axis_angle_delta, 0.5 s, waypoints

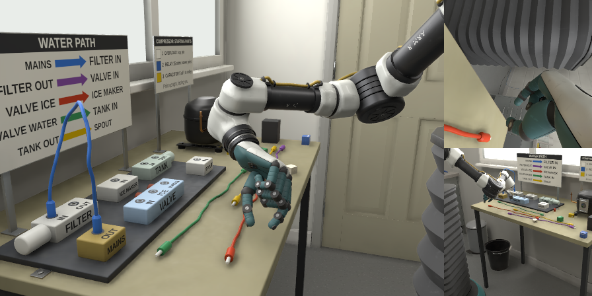R 322 -267 63, 36 63 -68, -83 55 7, 12, tips 15 28 124, 15 66 125, 6 43 74, -10 40 66, -22 39 60. Base. Camera 507 324 353, -19 -95 -26, -98 19 0

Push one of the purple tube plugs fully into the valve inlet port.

position: -3.9 1.8 1.2; rotation: 0.30 -0.42 0.86 15.7; gripper: 1.1; thumb: 0.0 0.0 0.0; index: 0.0 0.0 0.0; middle: 0.1 -0.1 0.0; little: 0.0 0.0 0.0
base: 0.0 0.0 0.0
